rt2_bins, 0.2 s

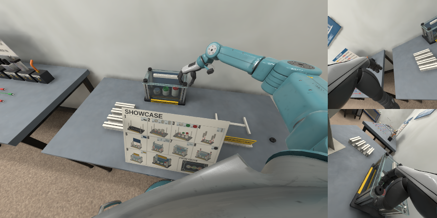R 586 -335 963, 0 0 -100, 64 77 0, 36, tips 15 21 124, 24 72 125, 6 72 125. L 423 377 1213, 0 0 -100, -100 0 0, 96, tips 15 12 123, 21 -106 124, 4 -106 125. Base. Head -20 52. Camera 127 -26 1390, 58 -21 -79, -34 -94 0

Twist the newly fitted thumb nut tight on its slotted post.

0 128 128 128 128 129 184 158 128 128 128 128 128 128 128 128 128 128 128 128 128 128 128 0 128 128 128 128 128 128 128 128 128 128 128 128 128 128
